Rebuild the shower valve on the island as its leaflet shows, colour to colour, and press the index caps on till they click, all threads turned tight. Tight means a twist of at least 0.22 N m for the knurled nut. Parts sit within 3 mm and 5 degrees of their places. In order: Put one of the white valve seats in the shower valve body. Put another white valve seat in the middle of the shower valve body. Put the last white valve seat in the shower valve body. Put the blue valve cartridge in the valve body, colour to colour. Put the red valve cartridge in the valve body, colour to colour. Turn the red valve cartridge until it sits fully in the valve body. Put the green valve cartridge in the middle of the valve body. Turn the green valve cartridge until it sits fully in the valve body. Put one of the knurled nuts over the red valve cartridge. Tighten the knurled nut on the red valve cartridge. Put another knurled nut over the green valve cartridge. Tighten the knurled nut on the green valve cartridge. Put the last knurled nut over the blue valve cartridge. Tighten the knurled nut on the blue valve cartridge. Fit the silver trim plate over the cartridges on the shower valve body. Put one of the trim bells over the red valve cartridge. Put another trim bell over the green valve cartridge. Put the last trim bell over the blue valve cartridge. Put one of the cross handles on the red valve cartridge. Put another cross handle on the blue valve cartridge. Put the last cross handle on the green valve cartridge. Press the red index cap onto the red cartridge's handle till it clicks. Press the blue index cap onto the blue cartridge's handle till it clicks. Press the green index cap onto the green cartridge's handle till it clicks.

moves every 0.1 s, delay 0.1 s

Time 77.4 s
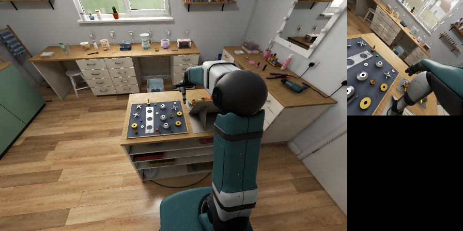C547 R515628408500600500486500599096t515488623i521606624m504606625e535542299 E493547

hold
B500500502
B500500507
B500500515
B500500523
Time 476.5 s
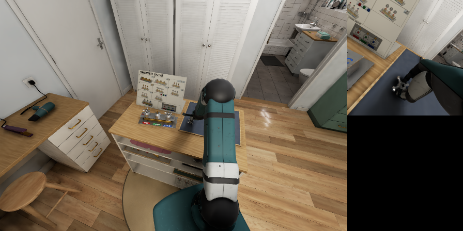C546 R533683416478597508533500594010t515529624i515564625m507544566e536562335 E484546

R480446505500494497500
R462451507499487495500
R444463508499481492500
R433476510499477491500
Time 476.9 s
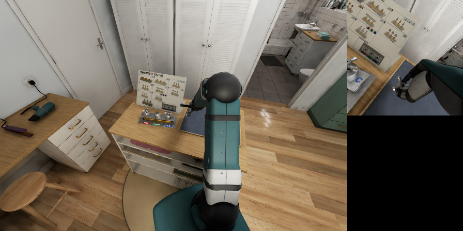C545 R523662417482598505519499598010t515529624i515564625m507544566e530553326 E484546

R428484511500476491500
R426487510500476491500
R427488509500476491500
R428490509501476491500
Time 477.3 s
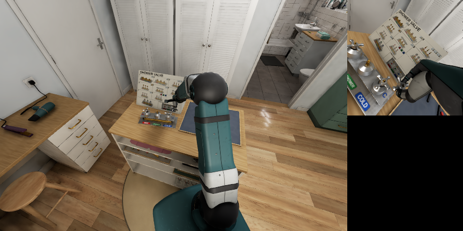C545 R494654420495600500483499599010t516529624i515564625m507544566e519555326 E484546

R432495509502478492500
R448505507502484494500
R467514505501490497500
R484512503501495499500
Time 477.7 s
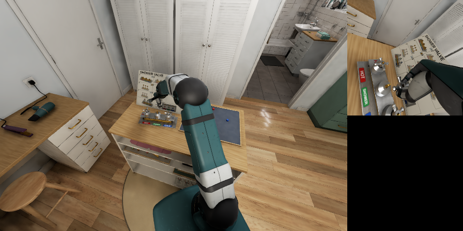C545 R471653423506600503456500590010t516529624i515564625m507544566e510562330 E484546

R494505502
hold
hold
hold
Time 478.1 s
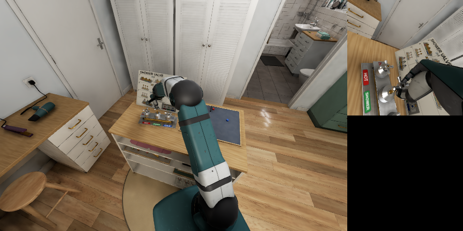C545 R468655423506600504453500589010t516529624i515564625m507544566e509562330 E484546

R500501503
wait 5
R502501503
R504501503
hold
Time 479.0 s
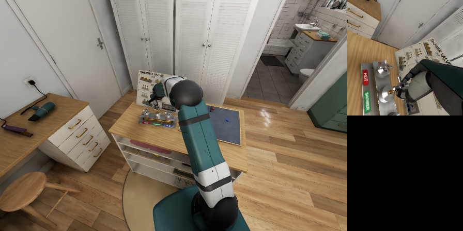C545 R468655423507600504454500589010t516529624i515564625m507544566e509562330 E484546

R502501503
hold
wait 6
R500503503
R500509503500498499500
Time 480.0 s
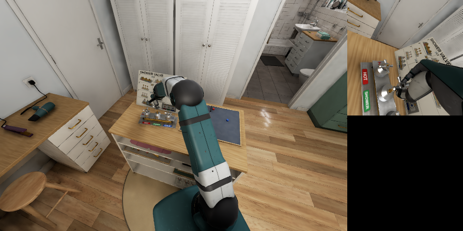C545 R469655423507600504454500589010t516529624i515564625m507544566e509562330 E484546

R500516503501497498500
R500516503
R500513503500499499500
R500511503
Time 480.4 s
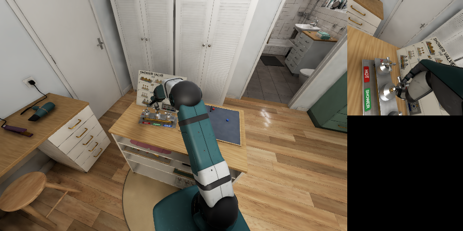C545 R469661423509600505451500587010t516529624i515564625m507544566e508565332 E484546

R500510503
R500509503501499500500
R501509502
R500510502500498499500
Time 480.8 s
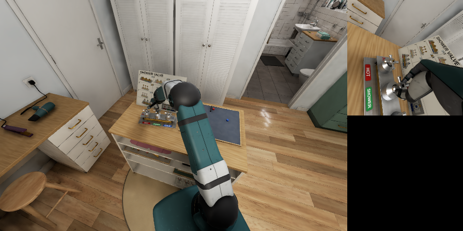C545 R469664423509599505450500587010t516529624i515564625m507544566e508566333 E484546

R500510503500498498500
R500507503
R500503502501499500500
hold
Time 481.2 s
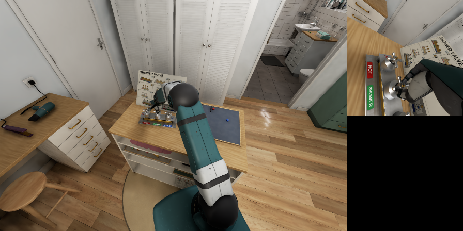C545 R469667423510599506448500586010t516529624i515564625m507544566e507567334 E484546

hold
hold
hold
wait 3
R501502503t500503500i500497500
